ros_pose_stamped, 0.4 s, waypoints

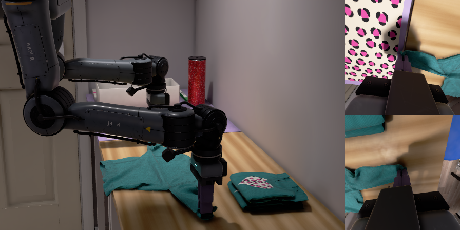R 430 -259 35, 0 0 -100, 19 -98 0, 3. L 323 355 38, -1 0 -100, 15 -99 0, 3. Base. Camera 298 -1395 595, 5 96 -28, 100 -5 1
right_pose: {position: {x: 0.4297, y: -0.2590, z: 0.0355}, orientation: {x: 0.995, y: 0.096, z: 0.000, w: 0.000}}
right_gripper: {position: 0.0032}
left_pose: {position: {x: 0.3228, y: 0.3547, z: 0.0381}, orientation: {x: -0.997, y: -0.077, z: 0.004, w: 0.000}}
left_gripper: {position: 0.0032}
base: {forward: 0.0000, left: 0.0000, turn_left: 0.000}

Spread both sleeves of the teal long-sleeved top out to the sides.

right_pose: {position: {x: 0.4339, y: -0.2600, z: 0.0356}, orientation: {x: 0.994, y: 0.106, z: 0.001, w: 0.000}}
right_gripper: {position: 0.0000}
left_pose: {position: {x: 0.3272, y: 0.3536, z: 0.0383}, orientation: {x: -0.998, y: -0.068, z: 0.000, w: 0.000}}
left_gripper: {position: 0.0000}
base: {forward: 0.0000, left: 0.0001, turn_left: 0.000}
